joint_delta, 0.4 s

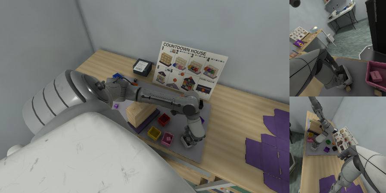R joints 47 62 -39 120 90 -68 -15, 570 -191 331, 0 0 -100, 26 96 0, 104, tips 9 -10 133, 25 112 135, 6 113 135, -11 113 131. L joints 24 40 -50 113 72 -70 -49, 441 104 60, -1 0 -100, 27 96 0, 14, tips 15 -29 134, 17 -69 136, 7 -49 68, -11 -47 60. Torso joints 871. Base. Head 51 53. Camera 103 57 761, 38 47 -80, 78 -63 0

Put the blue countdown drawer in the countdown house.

Rt500500500i500500500m500500500r500500500 L501501501505500498505502t500502500i500495500m500501506r500503507 B500500500
